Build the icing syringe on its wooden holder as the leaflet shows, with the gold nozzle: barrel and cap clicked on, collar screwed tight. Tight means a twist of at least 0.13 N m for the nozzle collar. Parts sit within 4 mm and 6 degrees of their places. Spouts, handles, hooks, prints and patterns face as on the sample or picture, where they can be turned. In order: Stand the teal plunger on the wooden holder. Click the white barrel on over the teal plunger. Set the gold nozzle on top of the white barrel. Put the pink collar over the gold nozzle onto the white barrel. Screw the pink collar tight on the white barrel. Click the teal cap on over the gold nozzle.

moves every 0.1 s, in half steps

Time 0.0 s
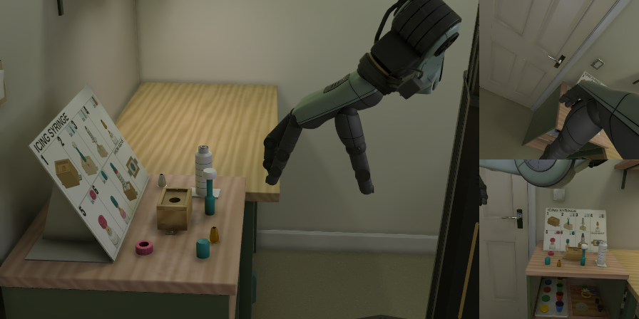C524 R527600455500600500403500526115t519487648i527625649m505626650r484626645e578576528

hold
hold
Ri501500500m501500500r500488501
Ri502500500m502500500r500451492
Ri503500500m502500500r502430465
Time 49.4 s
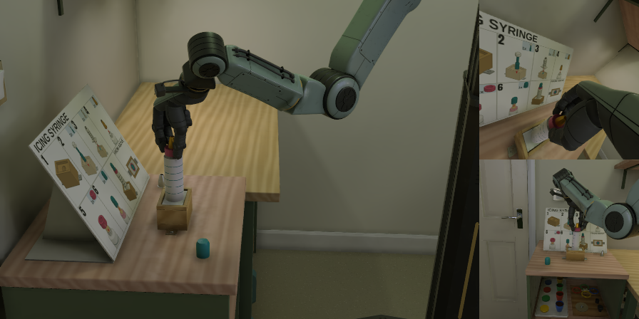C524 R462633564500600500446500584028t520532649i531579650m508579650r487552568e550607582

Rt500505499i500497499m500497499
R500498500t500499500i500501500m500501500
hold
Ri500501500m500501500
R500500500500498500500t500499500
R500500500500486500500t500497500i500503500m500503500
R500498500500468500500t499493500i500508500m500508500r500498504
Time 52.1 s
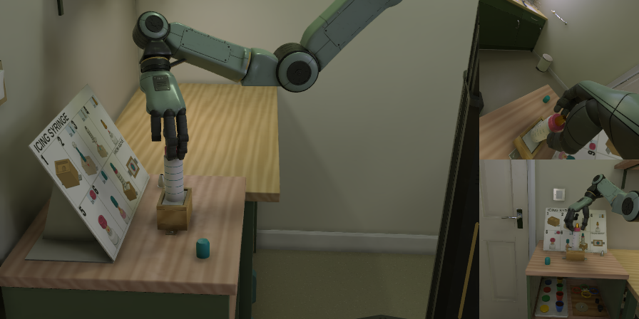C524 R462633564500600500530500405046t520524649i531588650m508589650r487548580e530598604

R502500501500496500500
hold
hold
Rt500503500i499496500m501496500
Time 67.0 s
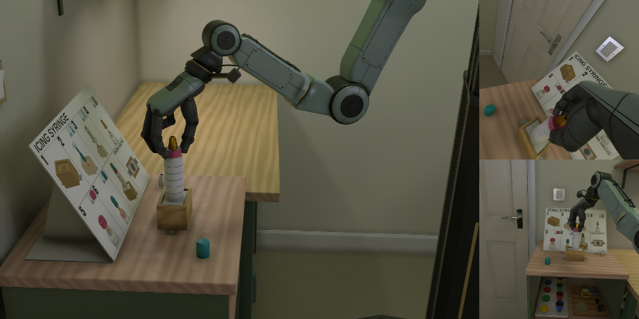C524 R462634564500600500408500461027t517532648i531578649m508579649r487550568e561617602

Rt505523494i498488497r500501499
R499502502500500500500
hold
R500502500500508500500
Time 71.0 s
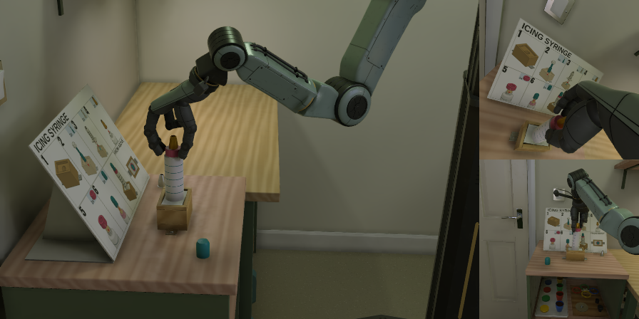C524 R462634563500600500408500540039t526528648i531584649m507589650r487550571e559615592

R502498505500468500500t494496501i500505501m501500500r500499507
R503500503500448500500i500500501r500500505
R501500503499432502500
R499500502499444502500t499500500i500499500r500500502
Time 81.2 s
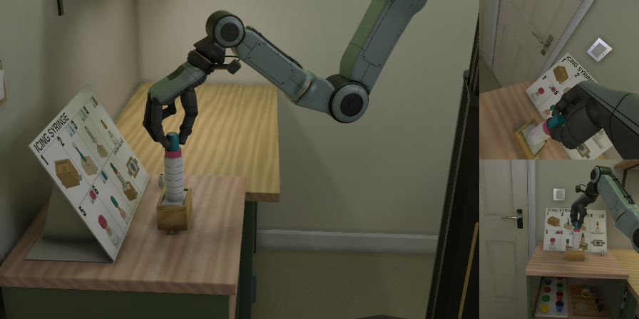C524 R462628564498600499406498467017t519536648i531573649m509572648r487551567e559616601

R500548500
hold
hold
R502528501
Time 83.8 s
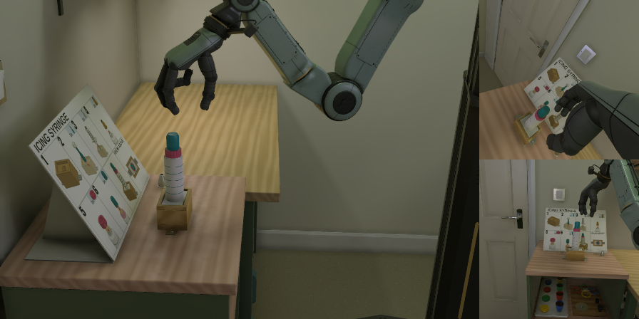C524 R471612574500600500406499467050t519522648i530591650m508591650r487548579e556616603

R498502499
hold
hold
hold
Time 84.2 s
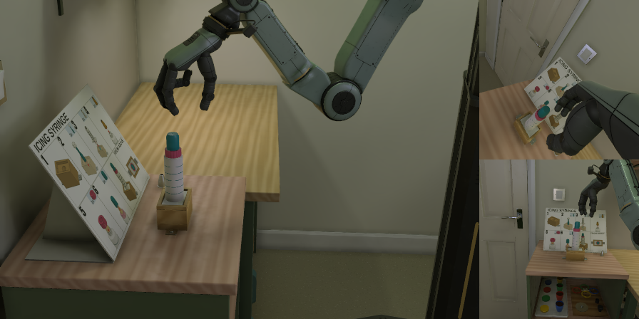C524 R471612574500600500406500467050t519522648i530591650m508591650r487548580e556616603

hold
hold
hold
hold
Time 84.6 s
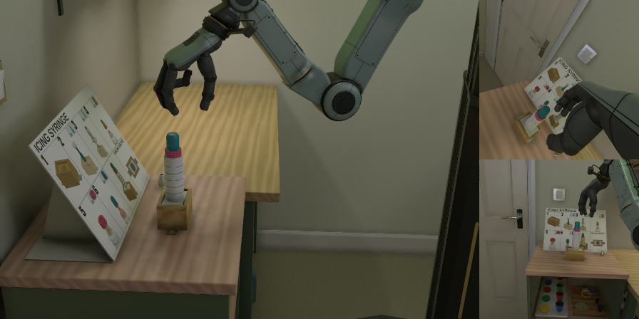C524 R471612574500600500406500467050t519522648i530591650m508591650r487548580e556616603

hold
hold
hold
hold
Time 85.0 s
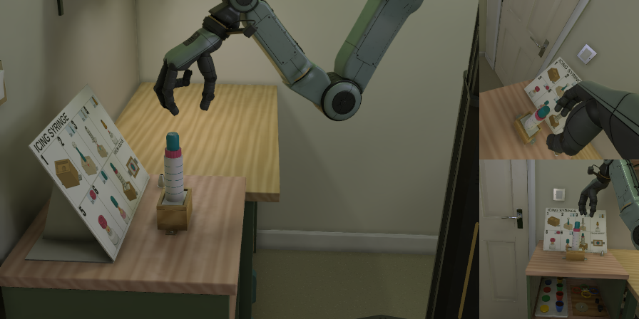C524 R471612574500600500406500467050t519522648i530591650m508591650r487548580e556616603

done
